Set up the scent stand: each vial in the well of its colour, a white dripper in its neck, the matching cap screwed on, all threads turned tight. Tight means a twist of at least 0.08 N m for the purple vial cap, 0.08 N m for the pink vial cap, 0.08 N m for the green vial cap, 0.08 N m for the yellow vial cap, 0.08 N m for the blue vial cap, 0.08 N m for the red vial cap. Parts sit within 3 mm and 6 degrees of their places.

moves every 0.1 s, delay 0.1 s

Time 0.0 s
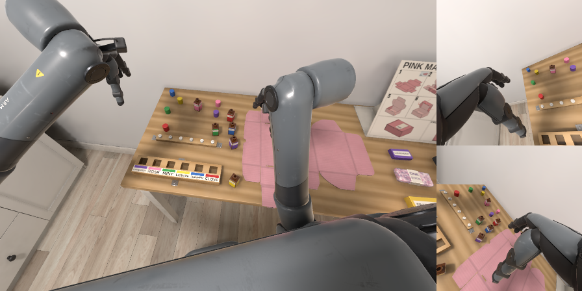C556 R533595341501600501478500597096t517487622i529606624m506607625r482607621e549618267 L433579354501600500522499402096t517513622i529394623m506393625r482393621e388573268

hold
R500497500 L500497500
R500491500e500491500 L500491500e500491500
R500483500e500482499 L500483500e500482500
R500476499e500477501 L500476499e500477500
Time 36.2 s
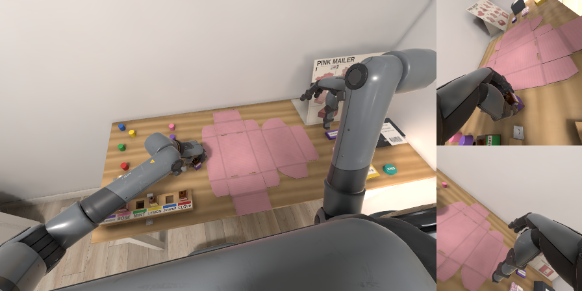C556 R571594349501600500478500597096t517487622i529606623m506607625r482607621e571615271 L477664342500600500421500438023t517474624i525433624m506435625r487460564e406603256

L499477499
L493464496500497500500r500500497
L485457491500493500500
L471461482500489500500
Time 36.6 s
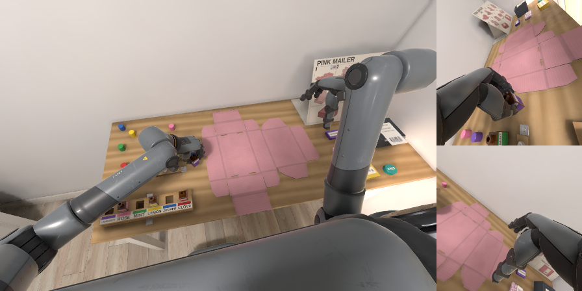C556 R571594349501600500478500597096t517487622i529606623m506607625r482607621e571615271 L475652341500600500424500436023t517474624i525433625m506435625r487460560e403601255

L459472474500486500500r500499498
L452481470499483500500
L450487469499481500500
L450492469499479500500r500499498
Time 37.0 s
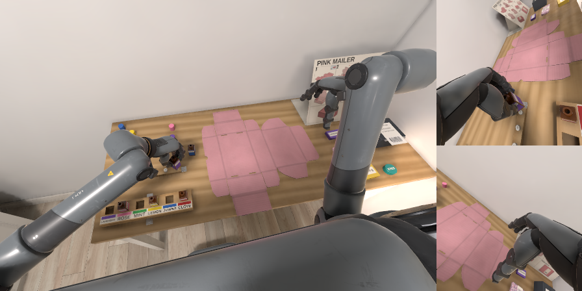C556 R571594350501600500478500597096t517487622i529606623m506607625r482607621e571615271 L458641330501600500440500420023t517474624i525433625m506435625r487459558e393597240

L450495469500478500500
L450497469500478500500
L449500468499478501500
L449502468499478501500
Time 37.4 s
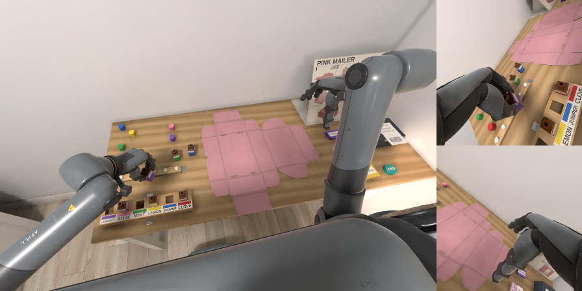C556 R571594350500600500478500597096t517487622i529606623m506607625r482607621e571615271 L436638316501600500468500405023t517474624i525433625m506435625r487458556e386590216

L449505469500479500500
L449508469500480500500e513485452
L450512469499482501500
L453521471499484501500
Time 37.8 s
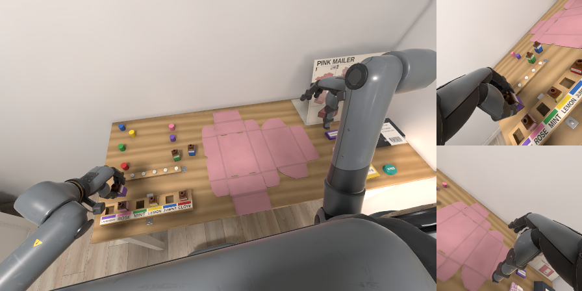C556 R571594350501600500478500597096t517487622i529606623m506607625r482607621e571615271 L415641303502600500498500400023t517474624i525433625m506435625r487458556e389582195

L460529476500487501500
L476531486500492500500
L491529495
L499518500
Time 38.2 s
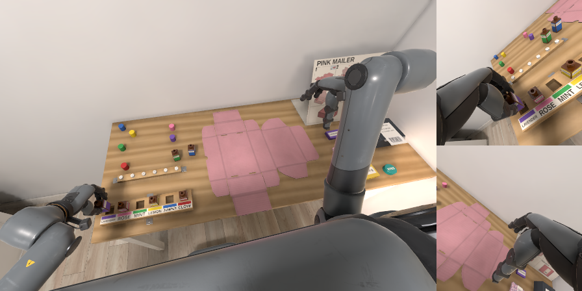C556 R571594350501600500478500597096t517487622i529606623m506607625r482607621e571615271 L401652295502600500514500401023t517474624i525433625m506435625r487458556e396582184

hold
hold
hold
hold
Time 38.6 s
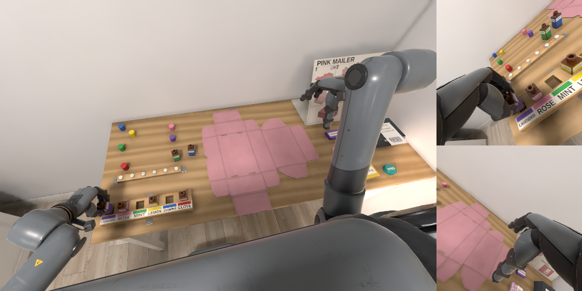C556 R571594349501600500478500597096t517487622i529606623m506607625r482607621e571615271 L401655295502600500514500401023t517474624i525433625m506435625r487458556e397584184

hold
L500501500500500501500
L501502499
L501503499501501501500
L500505499
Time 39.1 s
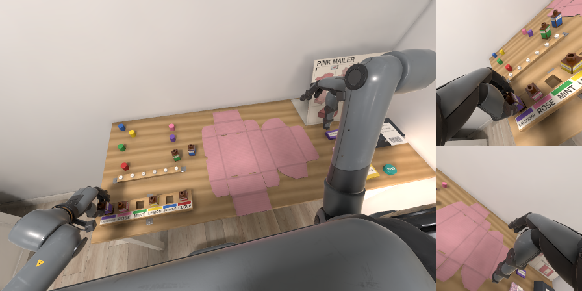C556 R571594349501600500478500597096t517487622i529606623m506607625r482607621e571615271 L401656295501600500514500401023t517474624i525433625m506435625r487458556e398584184

L500506500
L500506500
L500505500
L500505500
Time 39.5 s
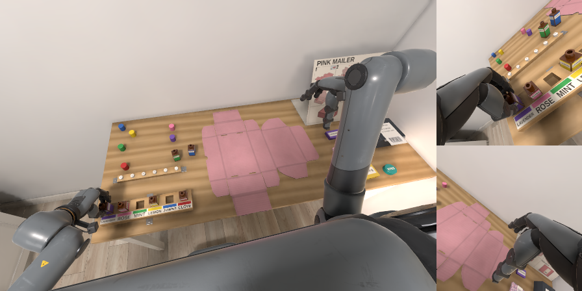C556 R571594349501600500478500597096t517487622i529606623m506607625r482607621e571615271 L401658294500600501513501401023t517474624i525433625m506435625r487458556e399586184

L500505500
L500505500
L500505500
L500506500
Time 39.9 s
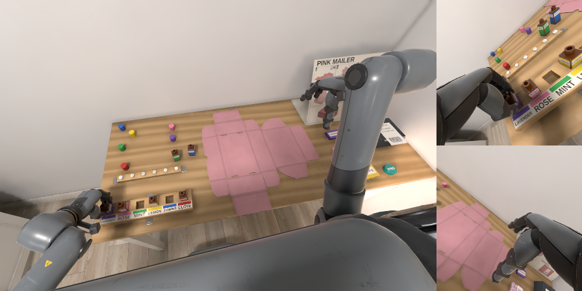C556 R571594349501600500478500597096t517487622i529606623m506607625r482607621e571615271 L401661294500600501513501401023t517474624i525433625m506435625r487458556e400587184

L500505500
L500503500
L500502500
hold
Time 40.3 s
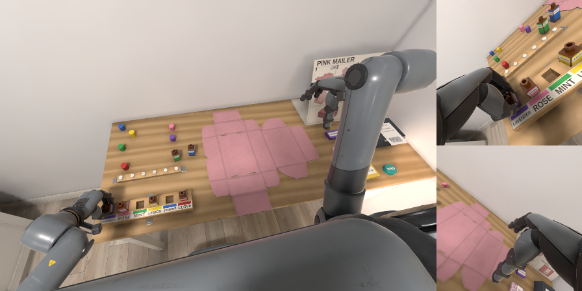C556 R571594349501600500478500597096t517487622i529606623m506607625r482607621e571615271 L401663295500600501513501401023t517474624i525433625m506435625r487458556e400588185

hold
Lt501487496m500507497r500499500
Lt500494499i500503499m500503499
Lt500501500i500499500m500499500r500501500
L500498499t500501500r500501500
L500486499t500501500i500498500m500498500
L501471501t500502500i500497500m500498500
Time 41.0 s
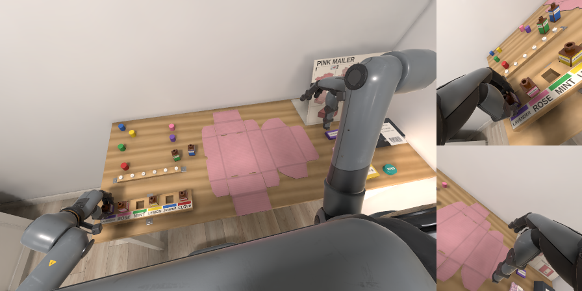C556 R571594349501600500478500597096t517487622i529606623m506607625r482607621e571615271 L401662294500600501513501401026t516476624i525432625m506434625r487458556e400588185

L508458508t500504500i500495500m500495500r500500501
L517453517t500505500i501494500m500493500r500501505
L528460529500501500500i500496500
L537474538r500501505
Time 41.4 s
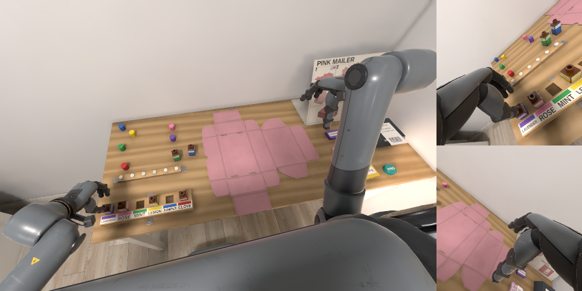C556 R571594350501600500478500597096t517487622i529606623m506607625r482607621e571615271 L405646298500600501513501401034t516479624i526428625m506429625r487459558e396584186

L541484544500501500500r500500506
L543490545500501500500r500500505
L544495545500502500500
L545498545m500500499
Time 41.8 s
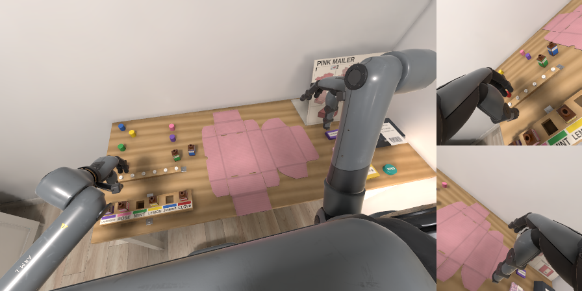C556 R571594349501600500478500597096t517487622i529606623m506607625r482607621e571615271 L419639313500600501512501401039t516481624i526426625m506426625r487460564e394596206

L544501545r500500501
L544505545500501499500
L544509544500502499500e523512554
L543512543
